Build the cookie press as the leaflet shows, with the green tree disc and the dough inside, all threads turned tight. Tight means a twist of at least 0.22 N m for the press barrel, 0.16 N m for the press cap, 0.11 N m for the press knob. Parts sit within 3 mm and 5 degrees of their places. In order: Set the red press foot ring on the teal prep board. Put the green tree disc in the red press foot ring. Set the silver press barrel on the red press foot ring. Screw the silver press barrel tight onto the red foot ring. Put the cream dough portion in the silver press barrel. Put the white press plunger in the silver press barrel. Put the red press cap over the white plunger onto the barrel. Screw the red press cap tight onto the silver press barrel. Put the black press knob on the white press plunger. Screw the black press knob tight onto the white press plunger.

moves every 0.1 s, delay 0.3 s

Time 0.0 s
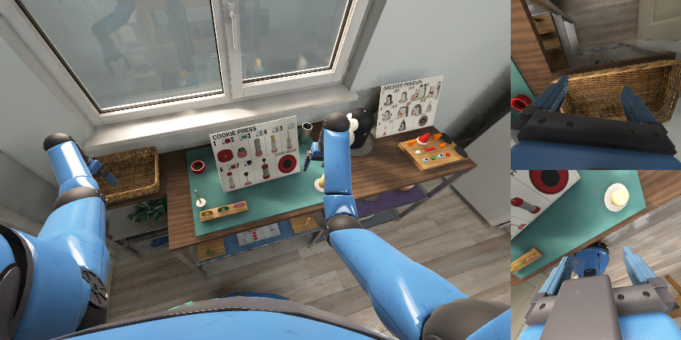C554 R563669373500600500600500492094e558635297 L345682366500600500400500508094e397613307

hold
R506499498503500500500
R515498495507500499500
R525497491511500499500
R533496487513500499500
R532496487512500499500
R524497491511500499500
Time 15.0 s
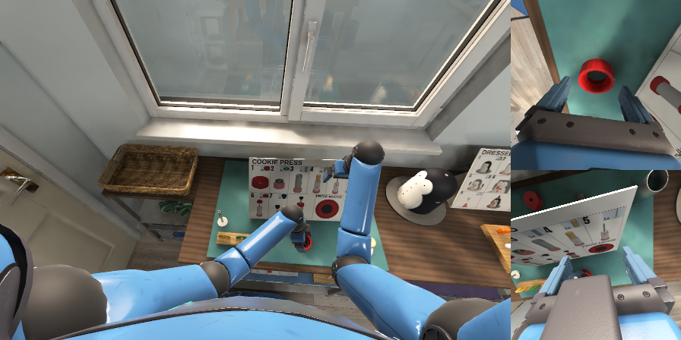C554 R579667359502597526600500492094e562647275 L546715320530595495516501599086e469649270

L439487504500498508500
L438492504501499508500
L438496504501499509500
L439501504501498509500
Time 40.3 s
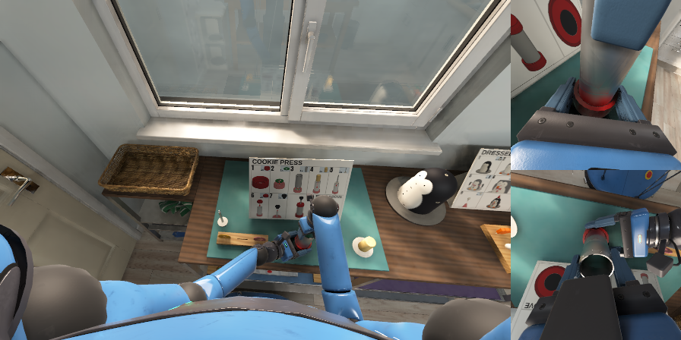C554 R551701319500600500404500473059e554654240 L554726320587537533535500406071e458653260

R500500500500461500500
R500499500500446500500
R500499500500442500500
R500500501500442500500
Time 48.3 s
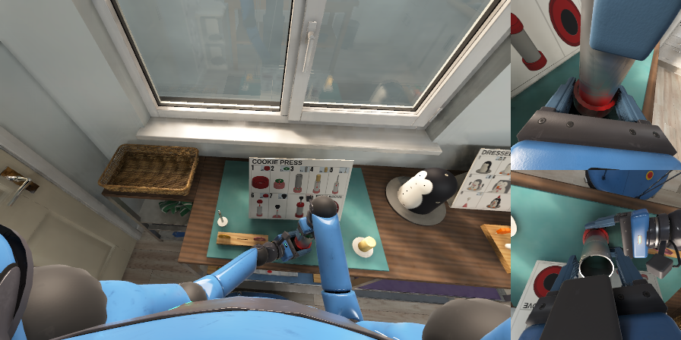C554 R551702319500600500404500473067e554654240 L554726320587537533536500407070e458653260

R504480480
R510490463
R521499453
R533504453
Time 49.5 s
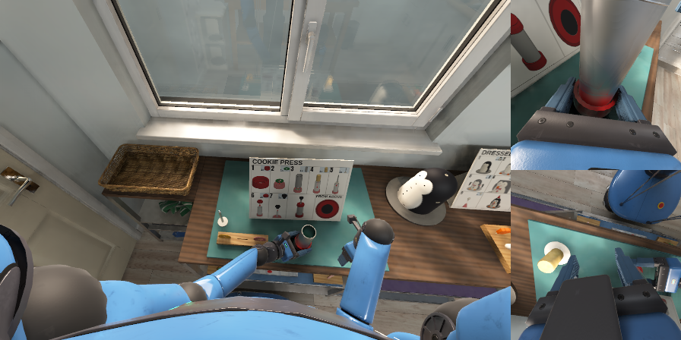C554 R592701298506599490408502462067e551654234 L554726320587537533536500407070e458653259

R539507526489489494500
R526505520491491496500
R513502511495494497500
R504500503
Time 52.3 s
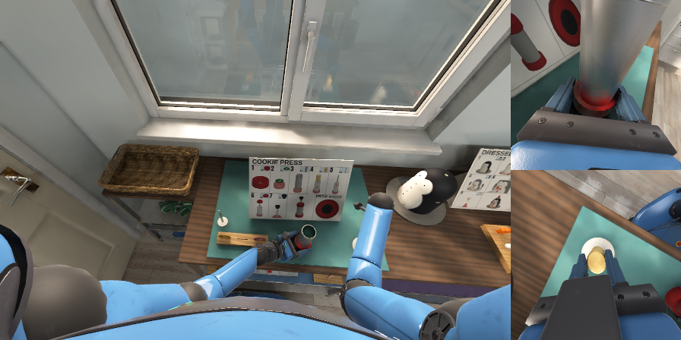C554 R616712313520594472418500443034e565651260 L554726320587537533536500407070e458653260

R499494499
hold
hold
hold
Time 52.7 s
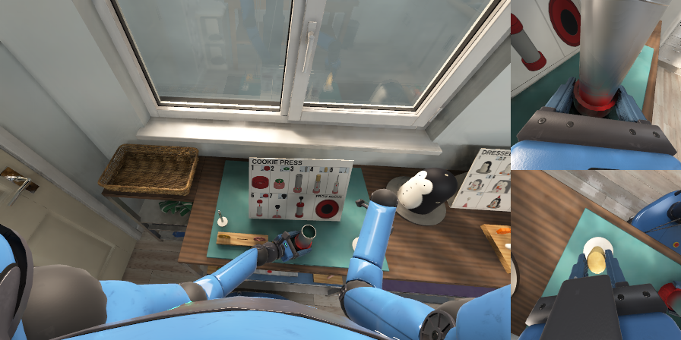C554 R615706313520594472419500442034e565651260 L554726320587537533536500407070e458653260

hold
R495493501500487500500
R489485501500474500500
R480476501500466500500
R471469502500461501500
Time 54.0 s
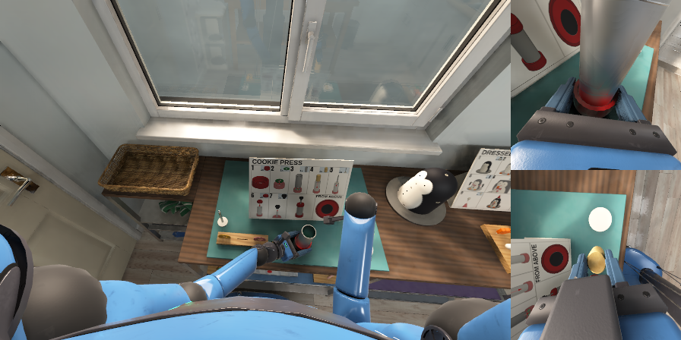C554 R585679316532594511531500405034e554654237 L554726320587537533536500407070e458653260

R452490506500459501500
R453498506500464501500
R460507506500478501500
R471513504
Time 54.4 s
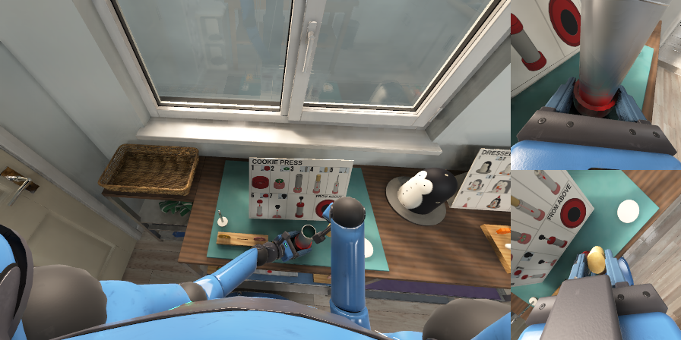C554 R564672319520594527582499442034e555653232 L554726320587537533536500407070e458653260

R485510502
hold
R499500500
hold
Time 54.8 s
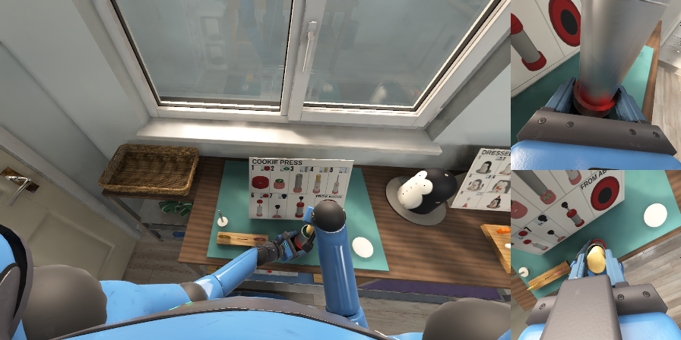C554 R552675320514594531591499459034e556653231 L554726320587537533536500407070e458653259

R500501500
R500511501
R499522501
R499528500
R500529500
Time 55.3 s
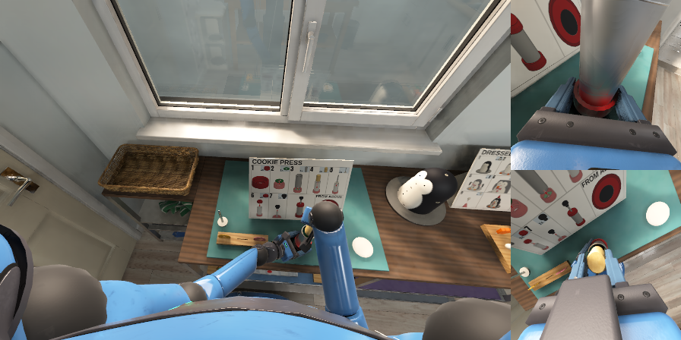C554 R552676321514594531591500459034e556653231 L554726320587537533536500407070e458653260

R500525499
R500519499
R500510499
hold
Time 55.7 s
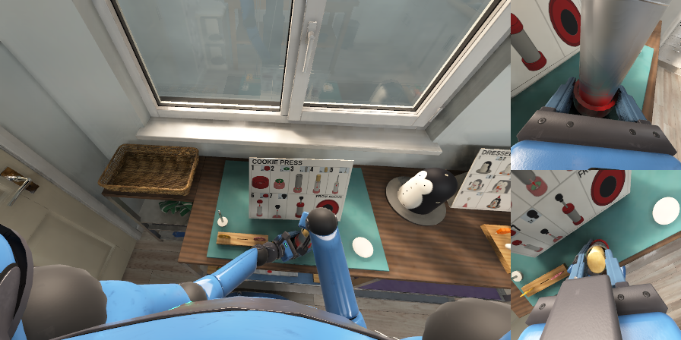C554 R551689321514594530591500459034e557653227 L554726320587537533536500407070e458653260

hold
hold
R500500500500500500522
hold
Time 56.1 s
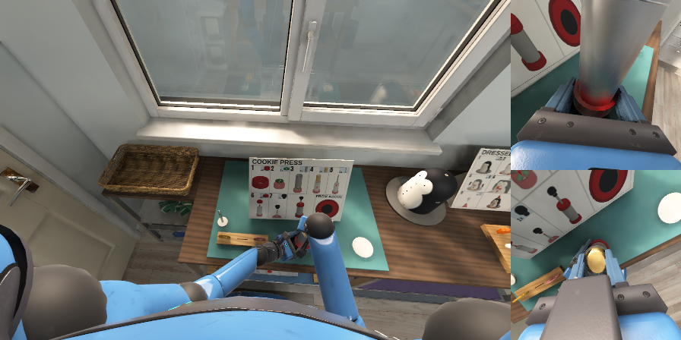C554 R552693321514594531591500459034e557653226 L554726320587537533536500407070e458653260

hold
hold
hold
hold
R498492500500499500500
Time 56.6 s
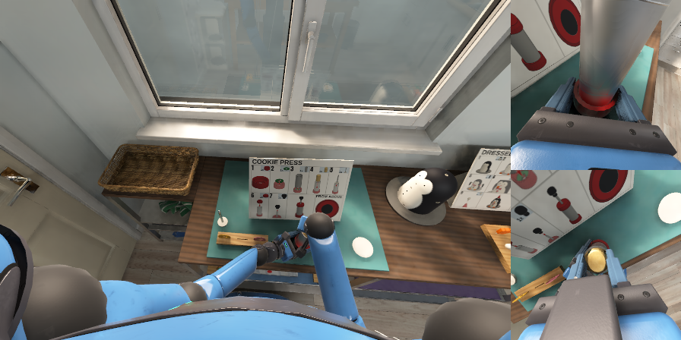C554 R552693321514594531591500459052e557653226 L554726320587538533536500407070e458653260

R496480501499496500500
R485474504498489500500
R466476509497481500500
R452483513497477500500
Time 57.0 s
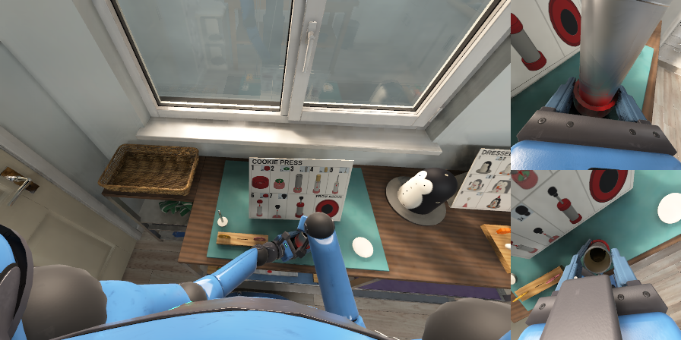C554 R551690321513594531592500460056e557653227 L554726320587537533536500407070e458653260

R445490514497478501500
R443495515498479501500
R442499515498479501500
R442501514499480501500
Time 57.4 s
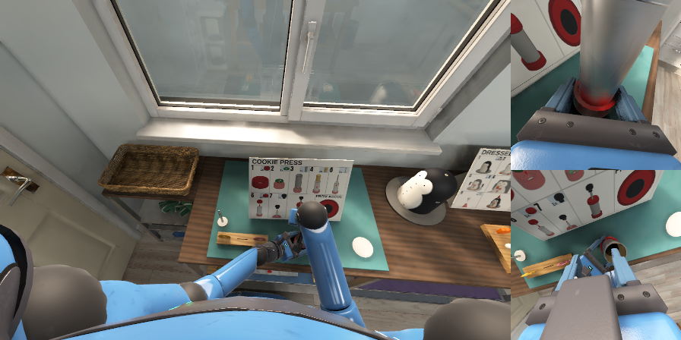C554 R535681326505595530599499488056e555654239 L554726320587537533536500407070e458653260

R443502514499481501500
R443504515500481502500
R443505515500480502500
R443507515501480502500
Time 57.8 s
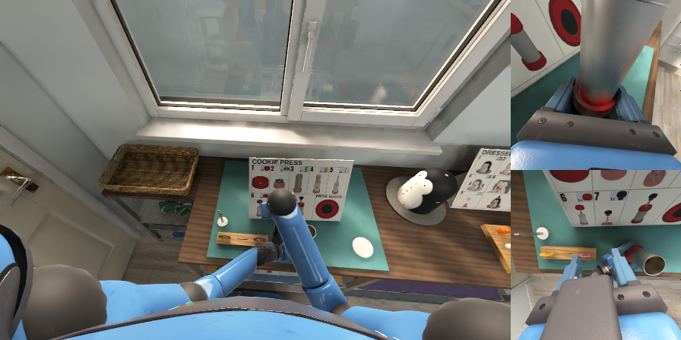C554 R510681332496596527598499519056e547653253 L554726320587537533536500407070e458653260

R443509515502480502500
R445512514502479502500
R447516513502478503500
R456520511503479503500
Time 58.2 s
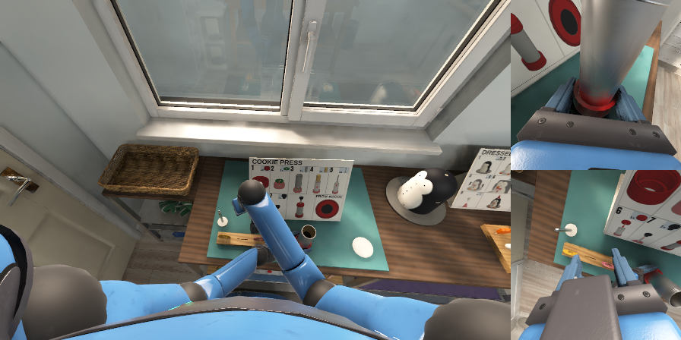C554 R484684339486596525588501547056e537649264 L554726320587537533536500407070e458653260

R471522507503483502500
R485517503502489502500
R495508501501495501500
R500502500
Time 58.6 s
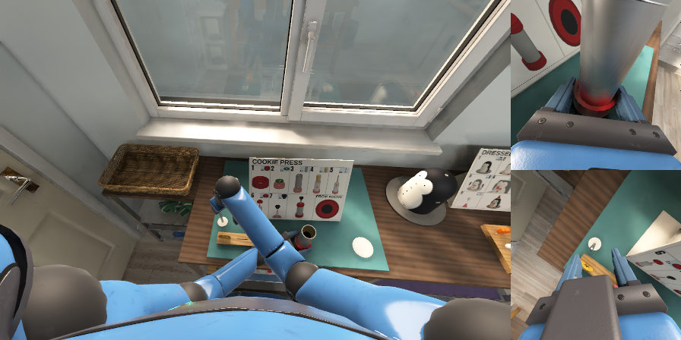C554 R464691344476595522569501573056e529645271 L554726320587537533536500407070e458653259

hold
hold
hold
hold
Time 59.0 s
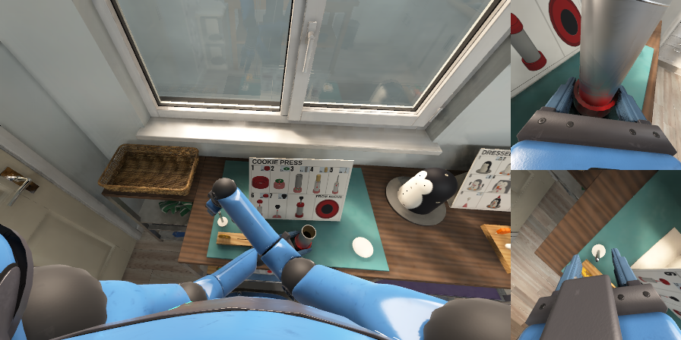C554 R461695345474594521563500577056e528645272 L554726320587537533536500407070e458653260

hold
R500500499
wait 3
R500509499501500500494
R500518499
R500521499
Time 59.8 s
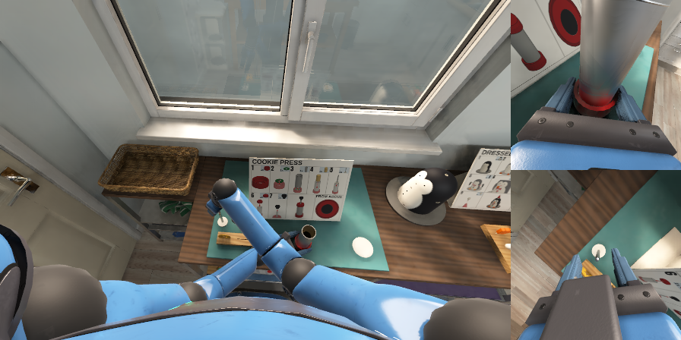C554 R461695345474594521563500577056e528645272 L554726320587537533536500407070e458653260

R501520499
R501518499
R500515500
R500508500
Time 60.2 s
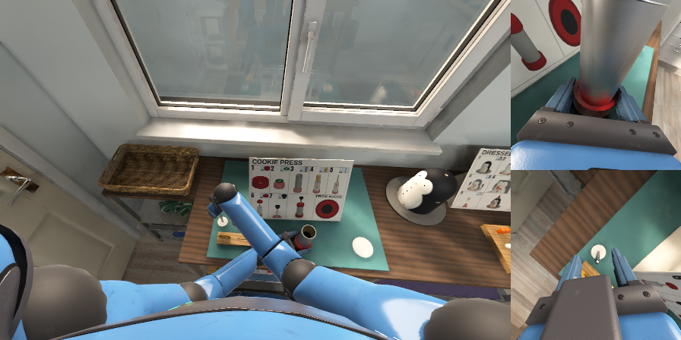C554 R461702345474594522563500577050e529645271 L554726320587537533536500407070e458653260

hold
R500500499
hold
R500500500500500500460
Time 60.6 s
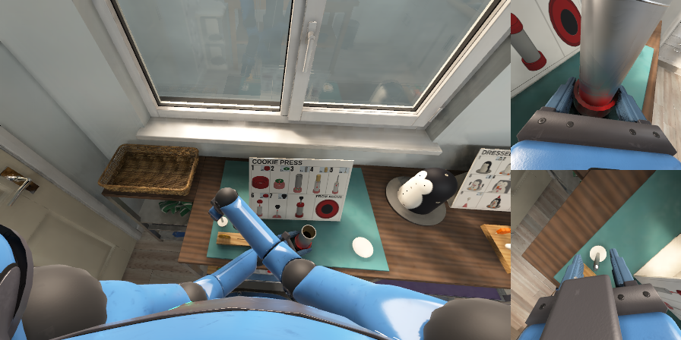C554 R461708345474594522563500577050e529645271 L554726320587537533536500407070e458653260

R500499500500500500460
R500499500500500500460
R500500499500500500460
R500500499500500500467
hold
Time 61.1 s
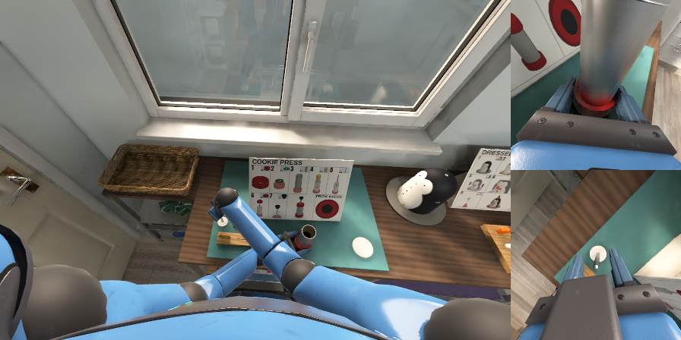C554 R461707345473594522563500577033e529645271 L554726320587537533536500407070e458653260

hold
hold
R500498500
R500488500
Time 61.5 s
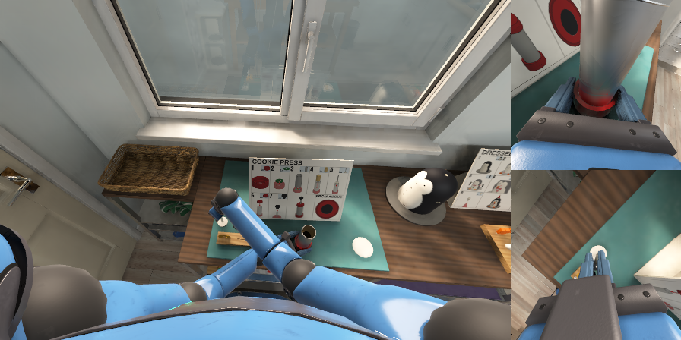C554 R461708345473594522563500577009e529645271 L554726320587537533536500407070e458653260

R500478500
R500483500
hold
hold
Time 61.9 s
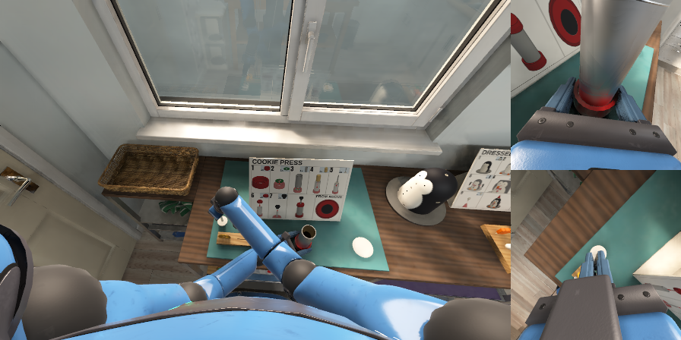C554 R461703345473594522563500577009e529645271 L554726320587537533536500407070e458653259

hold
R509488500
R520476499
R532470498500501500500
R542468498500502500500
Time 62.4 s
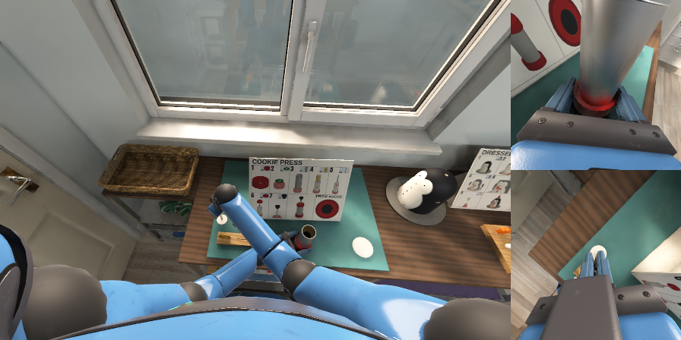C554 R462701345474594522563500577009e530646270 L554726320587537533536500407070e458653259

R547468497500505500500
R549471495500508500500
R550473494500509499500
R551475493499509499500
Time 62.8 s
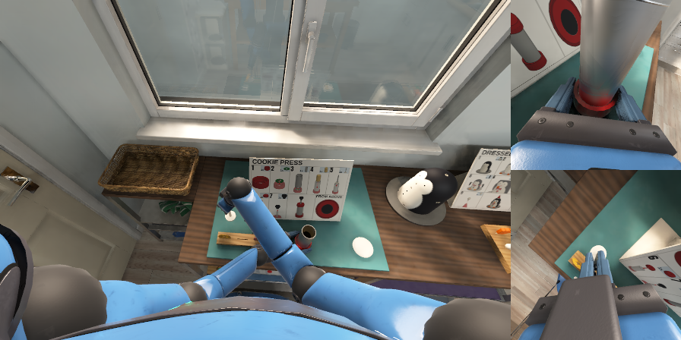C554 R477687344473594523565500576009e538649265 L554726320587537533536500407070e458653260

R552477491499510500500
R553480489500511500500
R554483488500511499500
R554485486500512499500
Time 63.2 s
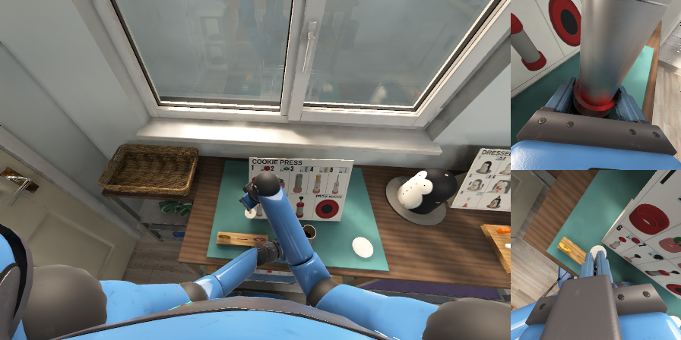C554 R500675341477594526575500566009e546652259 L554726320587537533536500407070e458653260

R554488483500513499500
R554491480499513499500
R552496477499513500500
R548502476500511500500
